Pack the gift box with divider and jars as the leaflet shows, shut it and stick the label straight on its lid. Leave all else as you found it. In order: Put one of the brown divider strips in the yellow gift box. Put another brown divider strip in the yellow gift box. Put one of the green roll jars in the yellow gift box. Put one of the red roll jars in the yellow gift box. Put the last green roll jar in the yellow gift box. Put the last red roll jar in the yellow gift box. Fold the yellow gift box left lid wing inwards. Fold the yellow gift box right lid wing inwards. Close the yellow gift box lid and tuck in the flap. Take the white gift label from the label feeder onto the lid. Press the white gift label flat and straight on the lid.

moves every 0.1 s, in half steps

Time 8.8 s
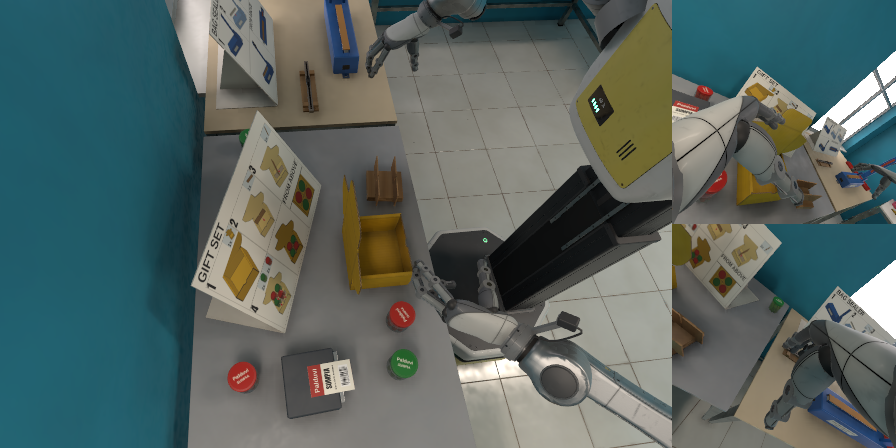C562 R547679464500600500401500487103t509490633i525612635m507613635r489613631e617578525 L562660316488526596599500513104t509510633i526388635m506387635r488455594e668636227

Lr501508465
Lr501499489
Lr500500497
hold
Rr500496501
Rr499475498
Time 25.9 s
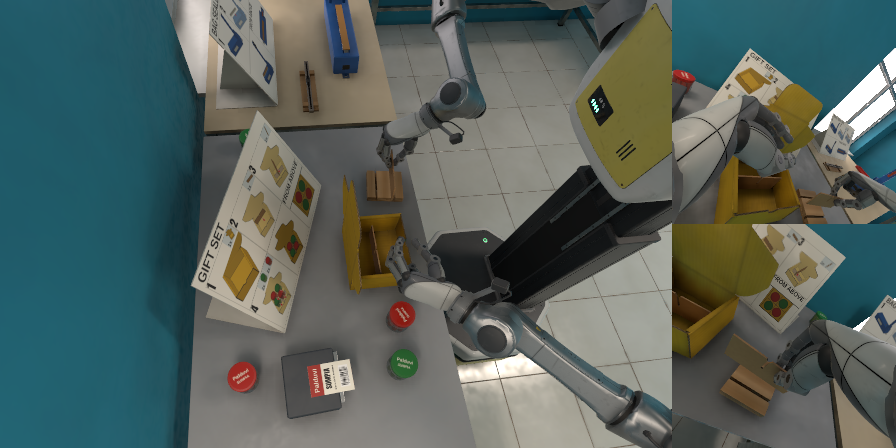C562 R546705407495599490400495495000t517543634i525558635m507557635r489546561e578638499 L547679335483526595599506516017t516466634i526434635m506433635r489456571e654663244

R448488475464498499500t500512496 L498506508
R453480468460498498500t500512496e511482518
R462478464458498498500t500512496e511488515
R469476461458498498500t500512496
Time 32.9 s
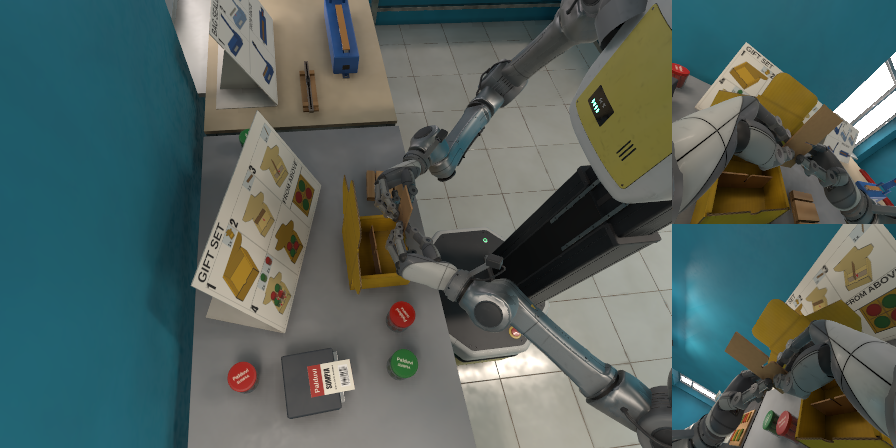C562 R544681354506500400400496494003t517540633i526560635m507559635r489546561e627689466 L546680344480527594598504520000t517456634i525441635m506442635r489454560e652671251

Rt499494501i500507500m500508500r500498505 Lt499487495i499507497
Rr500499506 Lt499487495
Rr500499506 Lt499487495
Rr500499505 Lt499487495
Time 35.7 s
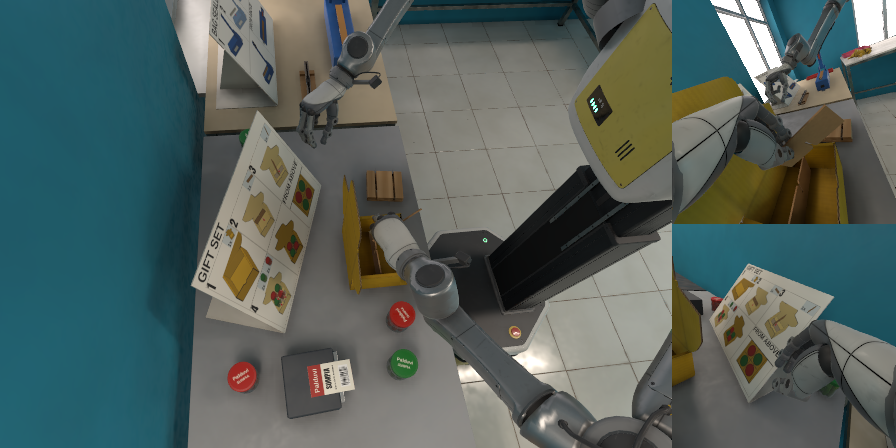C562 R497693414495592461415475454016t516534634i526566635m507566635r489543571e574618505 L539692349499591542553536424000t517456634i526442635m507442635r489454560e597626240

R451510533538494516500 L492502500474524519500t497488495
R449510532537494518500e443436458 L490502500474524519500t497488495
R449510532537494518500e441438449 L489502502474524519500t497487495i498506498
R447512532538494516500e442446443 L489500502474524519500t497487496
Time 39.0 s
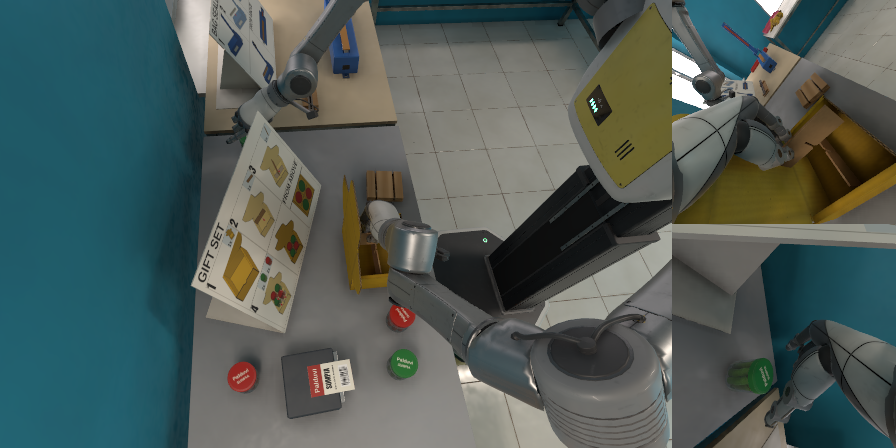C562 R450704429459584536429496430072t509491633i517612635m506547582r489543571e541599459 L530695348474597503506504400000t517457634i526442635m506442635r489454560e571594259

Lt496488495
R502500498t501504501i500498501m500500499 L502502498t496486495
R504514499t501508501i500495501 L503516496504498499500t496485494i498507497m500506497
R504532499502500500500t502510501i500492501e504548499 L503530496507498497500t496485494
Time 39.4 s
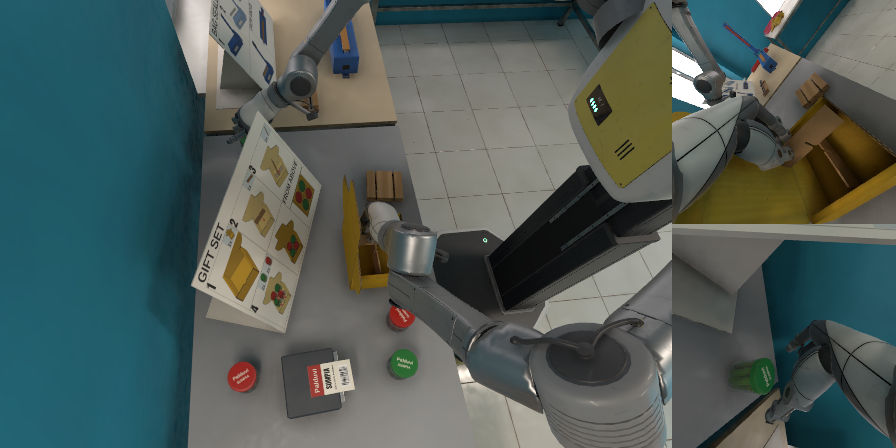C562 R450706430459584536429496430064t510496634i517607635m507547581r489543571e541601459 L530697347475597504507506400000t517456634i526442635m507442635r489454560e571596259

R504540499t502510500i500491500e506560501 L503538496507498497500t496485494
R502532498t502510500i500490500e507556504 L502538498t496485494i499508497
R502518500t502510500i500490500e506538501 L502536500t496485494
Rt502510500i500490500e504524501 L502536500t496485494
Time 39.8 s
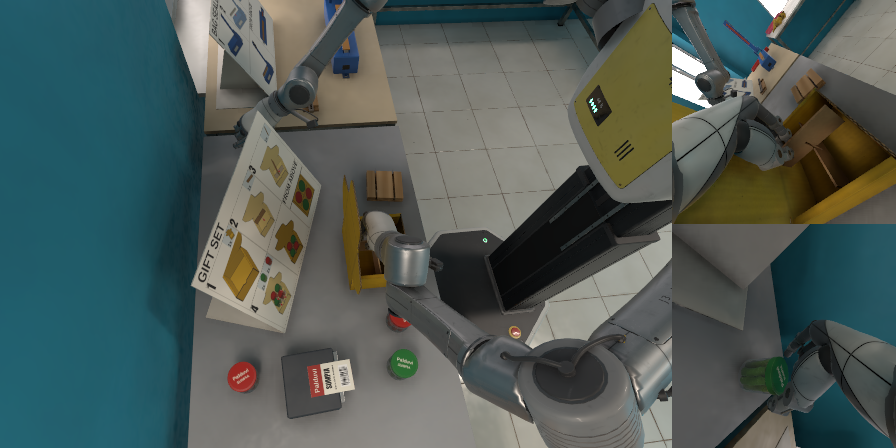C562 R450712429459584537429497430047t512508634i517596636m507547581r489543571e543609460 L530704347476597506507508401000t517456634i526442635m507442635r489454560e573606257

R504498499t502510500i500490500 L502534500t496485495i498507498
R504498499t502509500i500489500 L502534498t496485494
Rt502509500i500489500 L502536498t496485494e507546504
Rt500502500i500496500m500500499 L504536501t496485494i498507497e507546505
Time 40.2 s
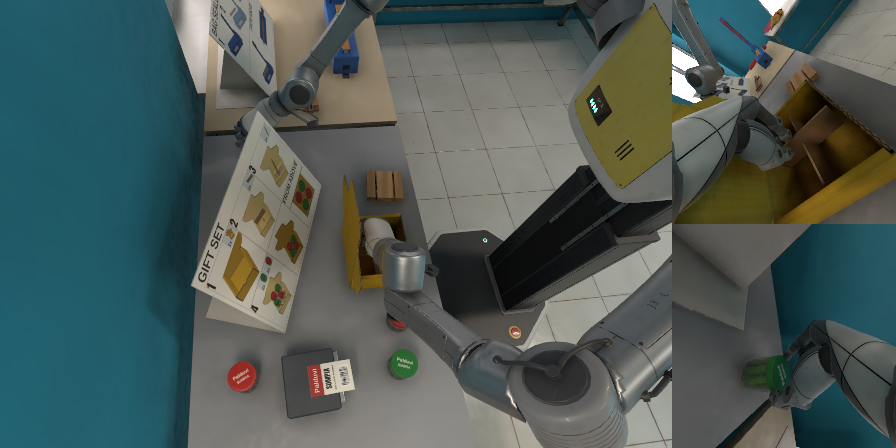C562 R450712429459583537429496430033t513516634i516585636m507547581r489543571e543610460 L530713347476597506507508401000t517456634i526442636m507442635r489454560e574614258

Rt500509499i501491499m500500496r500500497 L502528500t496485494e507538504
Rt501516497i502485497 L502518500t496485494e505530505
Rt500516497m500500497r500500497 L502510498t496485494
R504500499t501518497i501482497m500500497r500500497 Lt497489496i499505498m499505498
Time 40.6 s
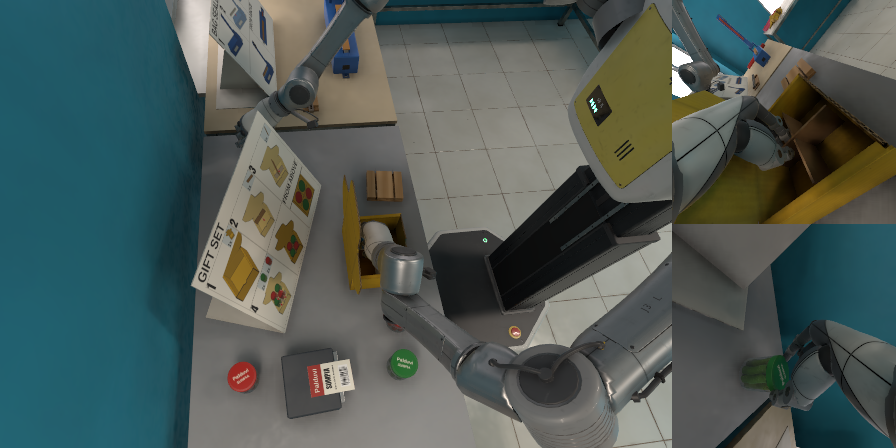C562 R450712429459583537429496430032t513517634i517585635m507547577r489543568e543610460 L530716347476597506507508401000t517456634i526442635m507442635r489454560e576619258

Rt501518497m500500497r500500497 Lt499496499i500502499m500502499
R502500498t501518497m500500497r500500497 L502498500t500501500i500499500m500499500
Rt501518497m500500497r500501497
Rt501517497m500500497r500501497 Li500499500m500499500
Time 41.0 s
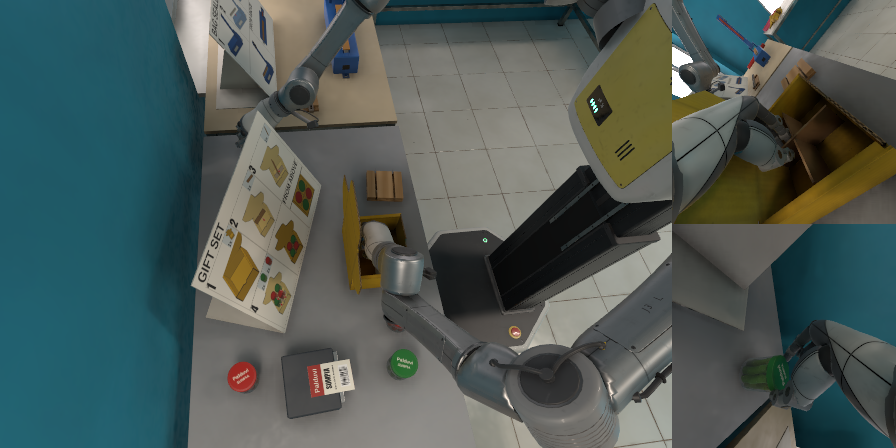C562 R450712429459583537429496430032t513517634i516584635m507547572r489544563e543610460 L530716347476597506507508401002t517458634i526440635m507441635r489454560e576619258

Rt501517497m500500497r500501497 Lt500501500i500499500m500499500
Rt501518497m500500497r500501498 Lt500503500i500497500m500497500
Rt501518497m500501497 Lt499506500i500494500m500494500r500501503
Rt500518497r500502499 Li499495500m500495500r500502506
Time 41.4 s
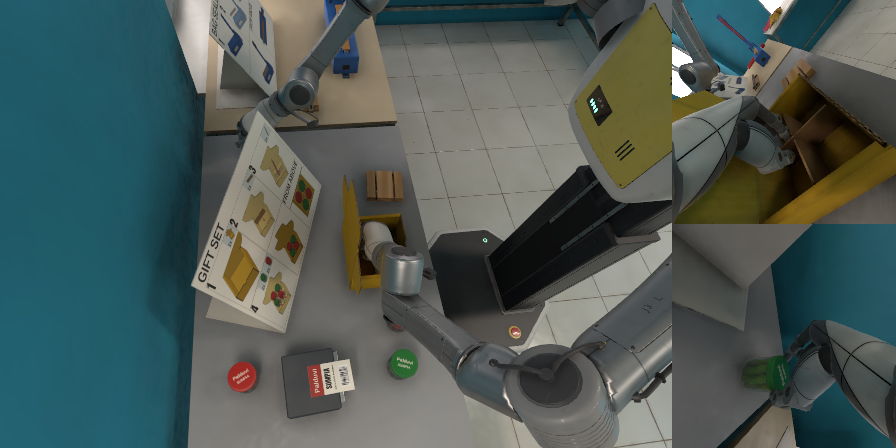C562 R450712429459583537429496430033t513517634i516584635m507548568r489545561e543610460 L530716347476597506507508401010t516462634i526436635m507436635r489454562e576619258

Rt500518497 Lr500503507
Rt500518497 Lr500501506
Rt500518497 Lr500500505
Rt500518497 Lr500500503
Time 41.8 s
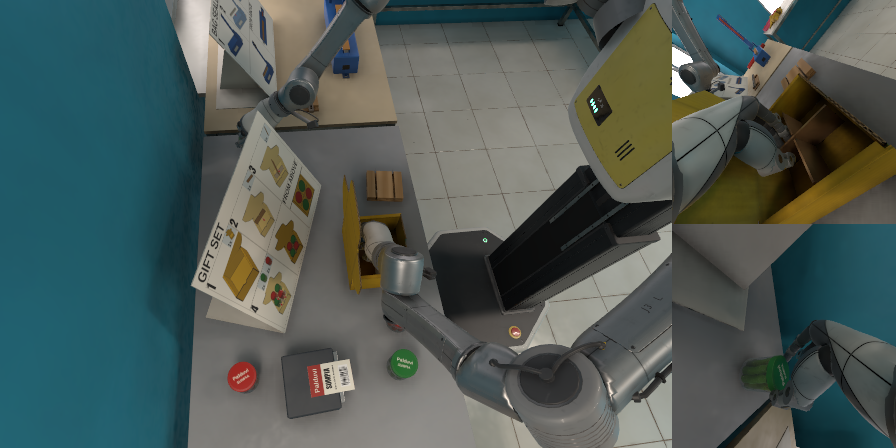C562 R450712429459583537429496430033t513517634i516584635m507548568r489547560e543610460 L530716347476597506507508401014t516464634i525434635m507434635r489456570e576619258

Rt500518497
Rt500518497 Lr500500501
R502500500t500518497
Rt500518497
Rt500518497
Rt500518497
Rt499518497
Rt499518497
R502498500t499518497 L502494500
R502478500t499518497 L502476500
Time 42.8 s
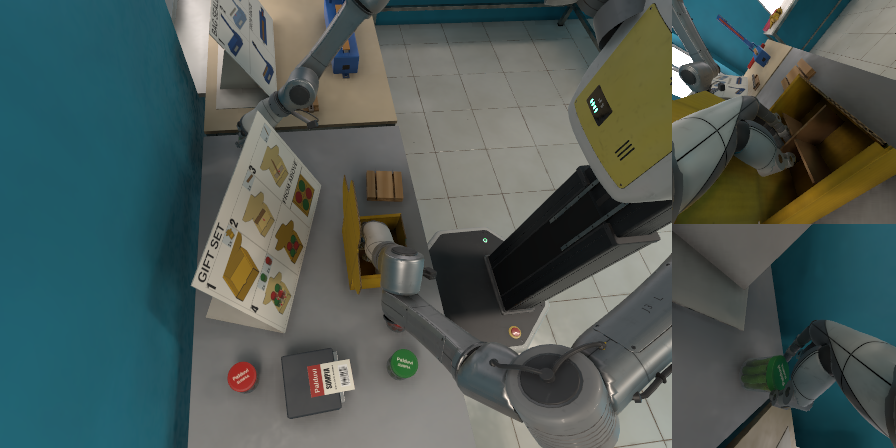C562 R450712429459583537429497429033t513517634i516584635m507548568r489547560e543610460 L530716347476597506507508401014t516464634i525434635m507434635r489456571e576619258

R504458501t499518497 L502454500
R510446502t499518497i502482497e498458512 L503442496
R522450504t499518497e505460524 L508444489
R547458511t499518497e512462541 L516456473
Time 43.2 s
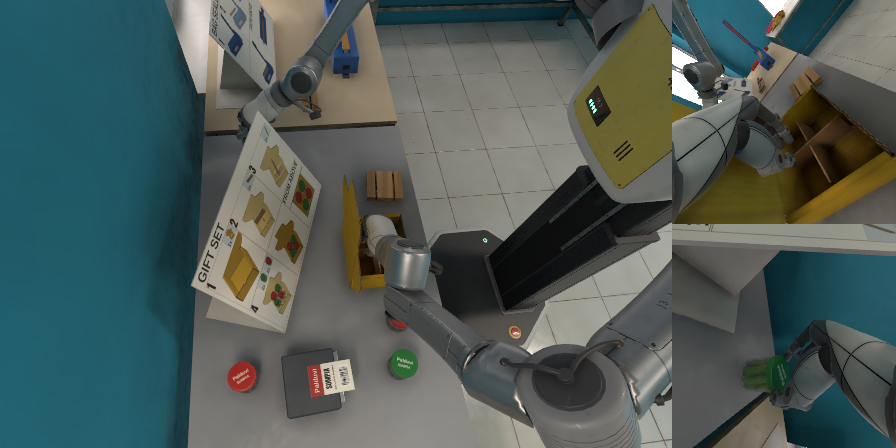C562 R452703430459583537429496430033t513517634i516584635m507548568r489547560e543601463 L530705346475597506508508401014t516464634i525434635m507434635r489456571e575609256

R572466517500498500500t499518497e521466559 L522464449
R595472517t499518497e530472573 L530466424
R605474513t499518497e539482579 L535460405
R611476506500498498500t499518497e543492578 L531458394498494502500
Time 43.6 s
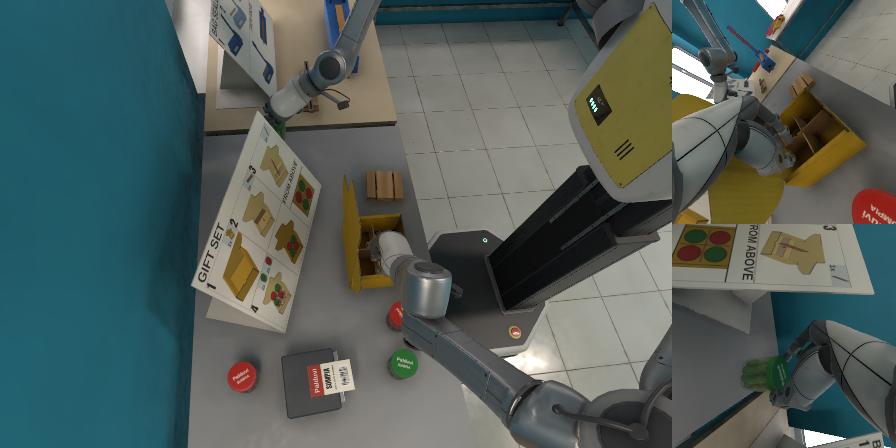C562 R471698433458583536430496429033t513517634i516584635m507548568r489547560e549594478 L536698330475597506508508401014t516464634i525434635m507434635r489456571e585603244

R613476496500496498500t499518497e540492565 L524458393495486503500
R611478486t499518497e534496552 L507458393495480507500
R609480477500498500500t499518497 L491460394495478507500
R607484464500498500500t499518497 L468468398495476507500
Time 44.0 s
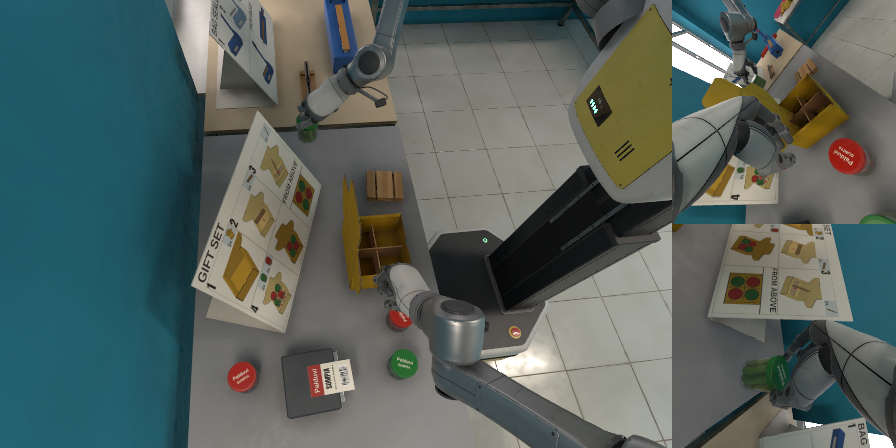C562 R493693429458584535432496427033t513517634i516584635m507548568r489547560e557592490 L536689308470595499521505402014t516464634i525434635m507434635r489456571e601595232

R603482453500496500500t499518497 L444474405494474509500
R597484442500496498500t499518497 L422490419492472511500
R589484432t499518497e484518480 L409500433492472511500
R581486422500498498500t499518497 L400508447492472511500
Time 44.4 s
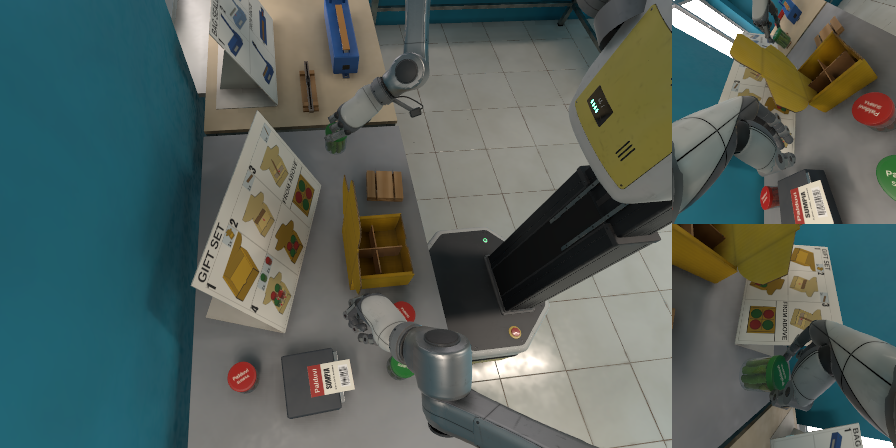C562 R512689417457584534433496426033t513517634i516584635m507548568r489547560e557593490 L520688291465593488539503408014t516464634i525434635m507434635r489456571e604593231

R574486415502496500500t499518497 L396516457492470511500
R568486408502496500500t499518497 L393524462491470513500
R558488404500496500500t498518497e453528417 L395526467491472513500
R551490398t498518497e451522407 L394530470493472513500
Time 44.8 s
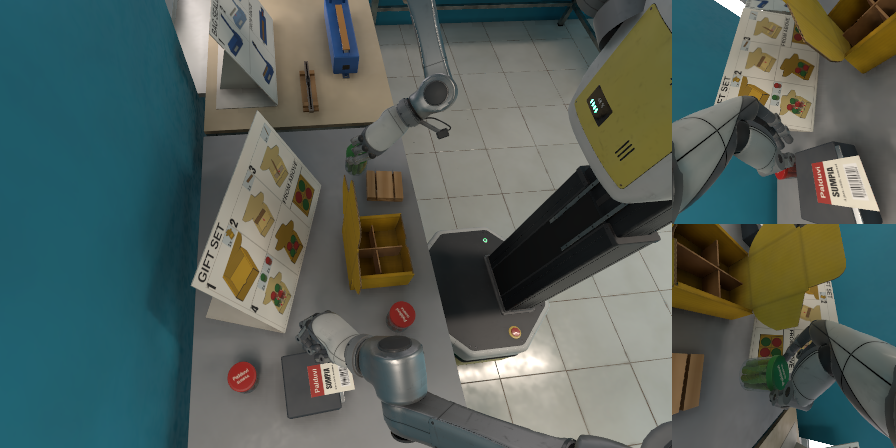C562 R525687398456584533435496424033t513517634i516584635m507548568r489547560e549600478 L498693283463590477557502418014t516464634i525434635m507434635r489456571e593596238

R546492395500496500500t498518497e454524393 L393532474493472513500
R538494393t498518497e461526390 L395536477492474511500
R528496391t498518497e467524389 L394534479492476511500
R518502391500498500500t498518497e476524387 L402530482492478511500
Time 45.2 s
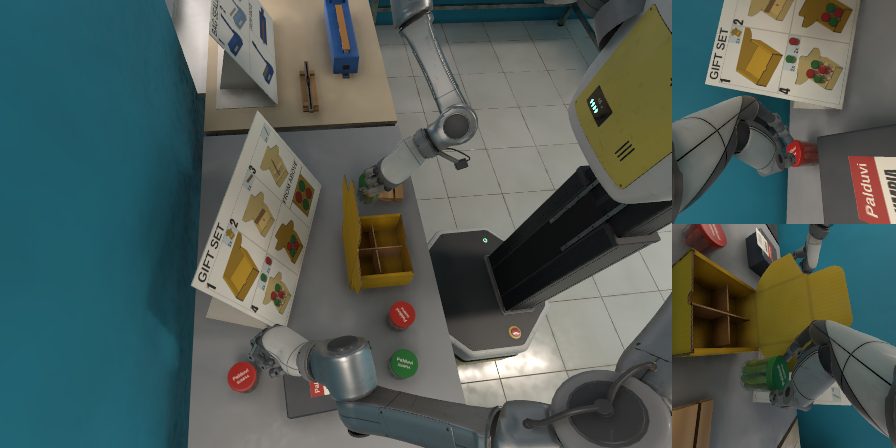C562 R531687376456584533436497423033t513517634i516584635m507548568r489547560e541605456 L476700276462586466570503429014t516464634i525434635m507434635r489456571e580606249

R510506392500496500500t498518497e484524397 L413528485494482509500
R495512403t498518497e491522411 L436518491496488507500
R483518421t498518497e495516432 L462512496497492505500
R479516451498498500500t498518497 L483502503
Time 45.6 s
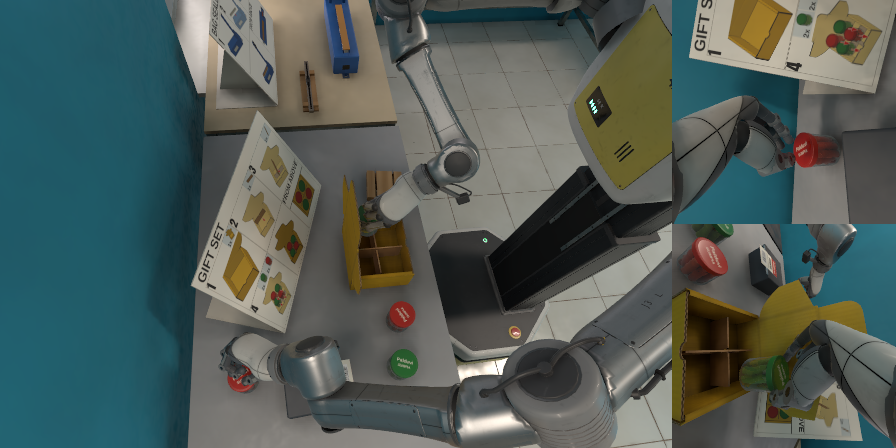C562 R530690358456583533437497422033t513517634i516584635m507548568r489547560e539609436 L464704273462584462575504435014t516464634i525434635m507434635r489456571e574616259

R483508474t498518497
R489504494t498518497
Rt498518497
Rt498518497
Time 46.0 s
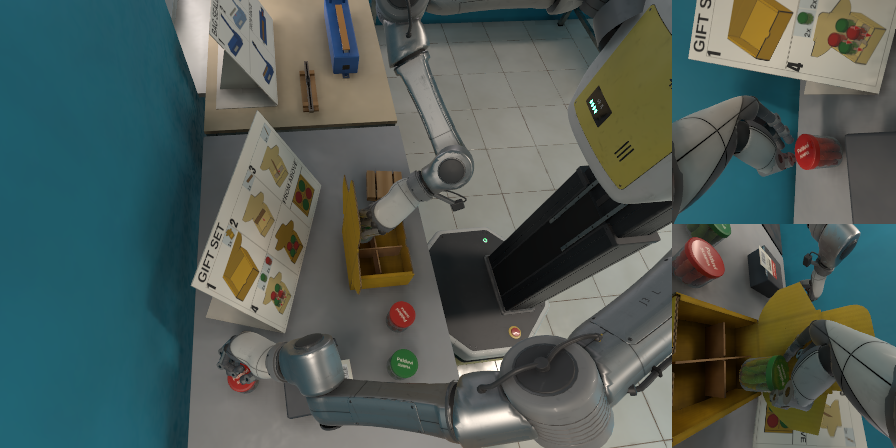C562 R527691355456584532438497422033t513517634i516584635m507548568r489547560e539610434 L463704274462584461576504435014t516464634i525434635m507434635r489456571e573616260

Rt498518497
Rt498518497
Rt498518497
R501498504t498518497 L503496505
Rt498518497 L503494507
R501498504t498518497i502482497
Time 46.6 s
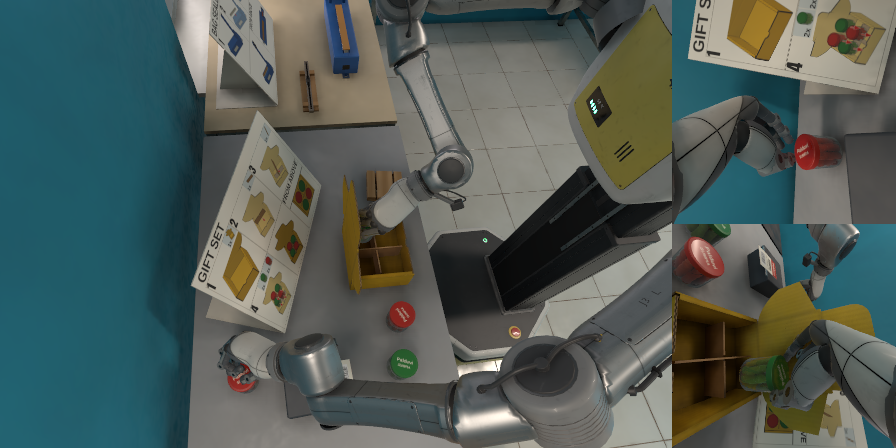C562 R527691355456584532438497422033t513517634i516584635m507548568r489547560e539610434 L463704274462584461576504435014t516464634i525434635m507434635r489456571e573616260

Rt498518497
Rt498518497
Rt498518497
Rt498518497 Lt499502501i500498501
